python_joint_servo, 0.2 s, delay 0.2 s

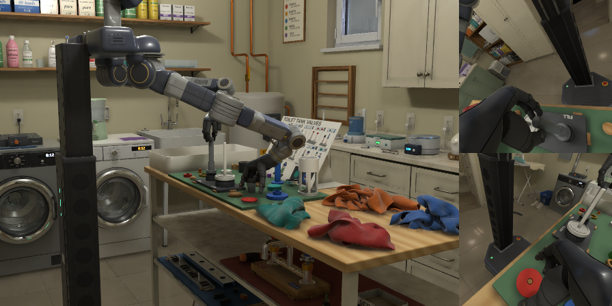R joints 44 67 -97 42 108 -102 -102, 418 -316 62, -40 -14 -91, -33 94 0, 54, tips 15 -2 125, 15 91 128, 6 44 74, -9 40 66, -21 39 59. L joints 21 82 -90 68 119 -91 -96, 441 43 199, 0 1 -100, 80 60 0, 22, tips 15 -27 124, 25 -64 125, 6 -65 125, -10 -43 56, -22 -42 51. Torso joints 704. Base. Camera -468 -1840 451, 46 87 -15, 88 -47 0
right.servo_j([0.759, 1.176, -1.697, 0.728, 1.887, -1.777, -1.781])
right.gripper.move(0.054)
right.move_thumb(0.015, -0.002, 0.125)
right.move_index(0.015, 0.091, 0.128)
right.move_middle(0.006, 0.044, 0.074)
right.move_ring(-0.009, 0.040, 0.066)
right.move_little(-0.021, 0.039, 0.059)
left.servo_j([0.362, 1.425, -1.568, 1.194, 2.069, -1.590, -1.678])
left.gripper.move(0.022)
left.move_thumb(0.015, -0.027, 0.124)
left.move_index(0.025, -0.064, 0.125)
left.move_middle(0.006, -0.065, 0.125)
left.move_ring(-0.010, -0.043, 0.056)
left.move_little(-0.022, -0.042, 0.051)
torso.move(0.704)
base.move(0.000, 0.000, 0.000)

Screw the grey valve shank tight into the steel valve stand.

right.servo_j([0.758, 1.175, -1.697, 0.724, 1.886, -1.777, -1.783])
right.gripper.move(0.055)
right.move_index(0.015, 0.095, 0.126)
left.servo_j([0.667, 1.403, -1.612, 1.601, 1.860, -1.070, -0.847])
left.gripper.move(0.025)
left.move_index(0.024, -0.068, 0.125)
left.move_middle(0.006, -0.067, 0.125)
left.move_ring(-0.010, -0.039, 0.064)
left.move_little(-0.021, -0.039, 0.059)
torso.move(0.705)
